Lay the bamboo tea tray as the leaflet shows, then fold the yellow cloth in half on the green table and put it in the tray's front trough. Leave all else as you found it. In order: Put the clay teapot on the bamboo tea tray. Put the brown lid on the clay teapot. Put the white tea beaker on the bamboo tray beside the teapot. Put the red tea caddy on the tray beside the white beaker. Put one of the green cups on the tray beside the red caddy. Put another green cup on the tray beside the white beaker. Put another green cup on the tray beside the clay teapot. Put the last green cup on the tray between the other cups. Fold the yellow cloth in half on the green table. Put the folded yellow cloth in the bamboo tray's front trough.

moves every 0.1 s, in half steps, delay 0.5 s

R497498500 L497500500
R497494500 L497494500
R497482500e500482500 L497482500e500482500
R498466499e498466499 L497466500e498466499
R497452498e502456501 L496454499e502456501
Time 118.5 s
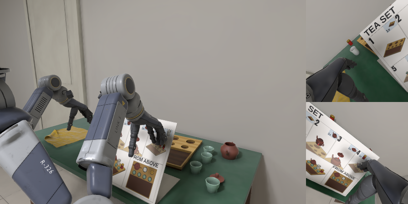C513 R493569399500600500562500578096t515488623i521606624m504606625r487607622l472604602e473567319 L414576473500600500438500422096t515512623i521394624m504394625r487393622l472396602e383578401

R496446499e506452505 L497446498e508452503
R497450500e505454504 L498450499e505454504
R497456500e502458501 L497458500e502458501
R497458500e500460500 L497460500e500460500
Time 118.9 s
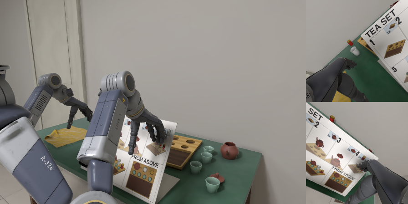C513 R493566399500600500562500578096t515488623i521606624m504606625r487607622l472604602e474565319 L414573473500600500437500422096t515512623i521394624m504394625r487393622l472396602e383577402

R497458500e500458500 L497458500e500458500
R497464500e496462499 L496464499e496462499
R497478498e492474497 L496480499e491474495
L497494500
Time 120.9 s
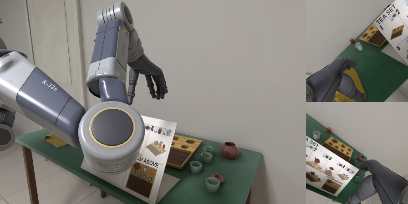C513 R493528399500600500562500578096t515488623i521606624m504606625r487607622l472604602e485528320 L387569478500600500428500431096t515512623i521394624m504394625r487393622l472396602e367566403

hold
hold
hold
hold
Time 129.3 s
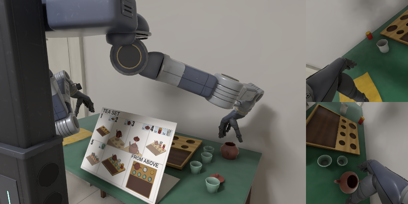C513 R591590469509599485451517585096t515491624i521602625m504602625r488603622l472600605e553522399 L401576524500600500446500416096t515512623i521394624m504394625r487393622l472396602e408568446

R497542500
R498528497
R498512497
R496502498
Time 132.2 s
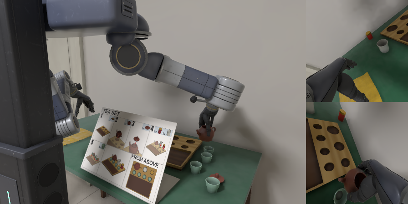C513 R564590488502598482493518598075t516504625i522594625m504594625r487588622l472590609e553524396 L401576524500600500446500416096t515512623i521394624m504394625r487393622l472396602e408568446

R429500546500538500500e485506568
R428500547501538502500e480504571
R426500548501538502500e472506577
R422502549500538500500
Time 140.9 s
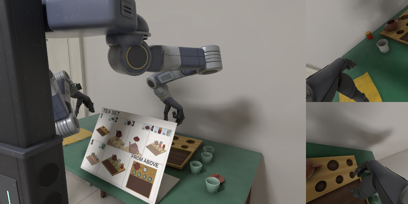C513 R526579488491599490597511520033t515522625i524568626m506571626r490540566l479539560e549500431 L401576524500600500446500416096t515512623i521394624m504394625r487393622l472396602e408569447

R550502405492534496500e513492429
R553502405492532496500e509490427
R553502405492532499500e505490428
R553506405492530499500e500490428
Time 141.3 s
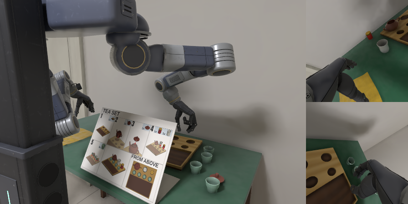C513 R538580467492599487599508493024t515527624i524565625m506566625r490540566l479539560e555500417 L401576524500600500446500416096t515512623i521394624m504394625r487393622l472396602e408568446

R551510407493528497500e496490429
R545528416493526497500
R536554434494522499500
R524562458494516499500
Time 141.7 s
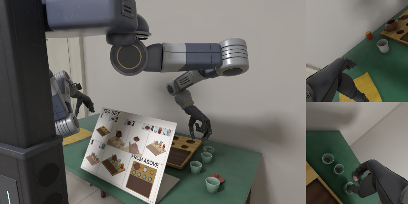C513 R550581446490598484595504468024t515527625i524567625m506567626r490540566l479539559e558498400 L401576524500600500446500416096t515512623i521394624m504394625r487393622l472396602e408569446

R510554480496510498500
R501534494499504498500
R496512498
hold
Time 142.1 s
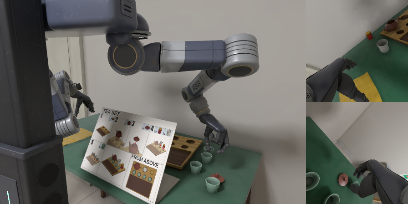C513 R560586426487597482585501448024t515527625i524567625m506567626r490540566l479539559e557497385 L401576523500600500446500416096t515512623i521394624m504394625r487393622l472396602e408568446

R497498500500500500500
hold
hold
hold
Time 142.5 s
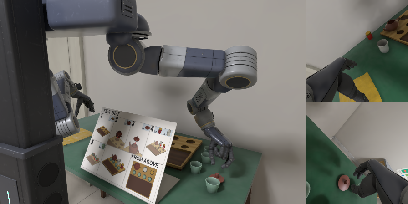C513 R563597422486597480582500443024t515527625i524567625m506567626r490540566l479539559e556505383 L401576524500600500446500416096t515512623i521394624m504394625r487393622l472396602e408568446

hold
R497496500
Re501494509
R497498500
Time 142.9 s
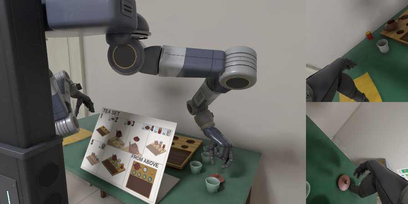C513 R563597423486597480582500443024t515527625i524567625m506567626r490540566l479539559e556505384 L401576524500600500446500416096t515512623i521394624m504394625r487393622l472396602e408568446

hold
R497500500
R497502500
R496522498
R496544498
R499546498
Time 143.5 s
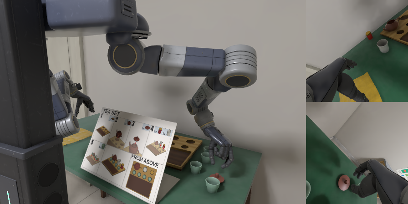C513 R563597423486597480582500443024t515527625i524567625m506567626r490540566l479539559e557504384 L401576524500600500446500416096t515512623i521394624m504394625r487393622l472396602e408568446

R499536498
R497520500
hold
hold
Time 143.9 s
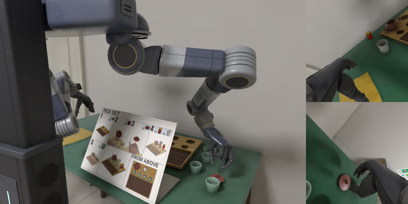C513 R563599423486597480582500443024t515528625i524567625m506567626r490540566l479539559e556506385 L401576524500600500446500416096t515512623i521394624m504394625r487393622l472396602e408568446

hold
R499500498t500506500i500495500m500494500
hold
Rt500506500i500495500m500494500
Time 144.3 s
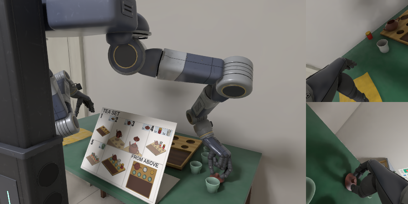C513 R562607423486597480582500443024t515527625i524567625m506567626r490540566l479539559e556511386 L401576524500600500446500416096t515512623i521394624m504394625r487393622l472396602e408568446

R497500500t500505500i500495500m500494500
R497502500t500505500i500495500m500495500
Rt500502499i500499499m500499499
Rt500506497i499498498m500498498l500500499
Rt501511496i499496498m499496497r500500497l500500497
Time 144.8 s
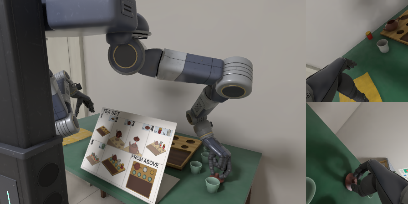C513 R563607423486597480582500443016t515532625i524563625m506562626r490540566l479539559e556512386 L401576524500600500446500416096t515512623i521394624m504394625r487393622l472396602e408568446

Rt501513496i499494499m499495498l501500497
R497498500i499494499r500500497
R496480498500498500500r500500497l501501498e504482502
R496458498500496500500i499493498m500494498l501500498
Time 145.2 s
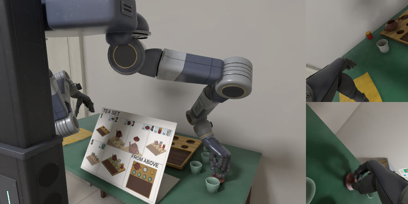C513 R563608423486597480582500443010t515535625i524560625m507558625r490540566l479539559e556512386 L401576524500600500446500416096t515512623i521394624m504394625r487393622l472396602e408568446

R497430500500488500500t501510497r500500497l500500498
R495412506500478500500r500501497l500500498
R483410524500472500500e504438502
R469420547500468500500r500501498l500501498e504444526
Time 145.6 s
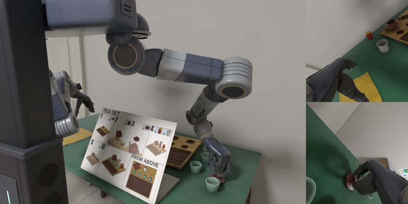C513 R563607423486597480582500443006t515537624i524560625m506557625r490540563l479539556e556512386 L401576524500600500446500416096t515512623i521394624m504394625r487393622l472396602e408568446

R457446568500466500500
R451476582500464500500
R449492586498464501500r500501499l500501499
R449498583500464500500e498510583
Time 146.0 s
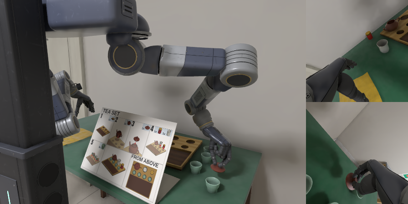C513 R562594423488597479587500451006t515537624i524559625m506557625r490540559l479539554e557502383 L401576524500600500446500416096t515512623i521394624m504394625r487393622l472396602e408568446

R451500579500464500500e494502581
R453500575500464500500r499501499l500501499
R453500576500464500500
R453500576500464500500
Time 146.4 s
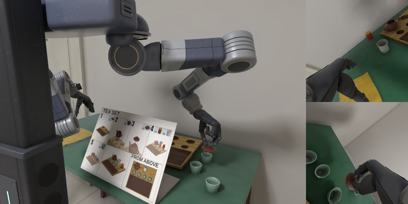C513 R554582437494597477597500475006t515537624i524559625m506557625r490541557l479540552e558495393 L401576524500600500446500416096t515512623i521394624m504394625r487393622l472396602e409569447

R455500574503464500500e481502563
R455500574503462500500e479498560
R455498574500462500500e478500558
R455498574500464500500e477500554
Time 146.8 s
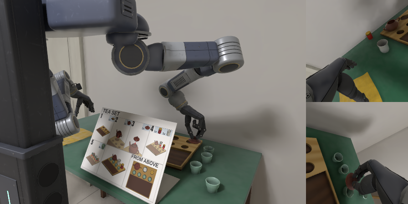C513 R544582455501597475600500503006t515537624i524559625m506557625r490542556l478541551e556496411 L401576524500600500446500416096t515512623i521394624m504394625r487393622l472396602e408568446

R455498574501464502500e475502550
R455500574501464502500e472502550
R454500577502464499500
R451498579502464499500
